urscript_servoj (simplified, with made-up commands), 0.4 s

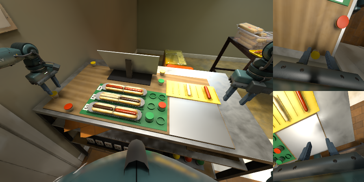R joints 115 78 -112 108 -84 91 51, 400 -401 148, -1 0 -100, -38 -92 0, 48. L joints 95 58 -103 69 -84 83 -92, 529 444 88, 0 -1 -100, -98 22 0, 48. Torso joints 405. Base. Head 0 44. Camera 111 0 476, 72 0 -70, 0 -100 0
right: servoj([2.0063, 1.3594, -1.9497, 1.8775, -1.4691, 1.5954, 0.8968])
right: rq_move(145)
left: servoj([1.6599, 1.0058, -1.8005, 1.2007, -1.4596, 1.4411, -1.6067])
left: rq_move(144)
set_torso([0.405])
set_base([0.000, 0.000, 0.0000])
set_head([0.0002, 0.7693])

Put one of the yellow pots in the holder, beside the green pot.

left: servoj([1.6089, 0.9691, -1.7887, 1.0168, -1.4493, 1.4195, -1.7552])
set_base([0.000, 0.000, 0.0001])
set_head([-0.0019, 0.7692])
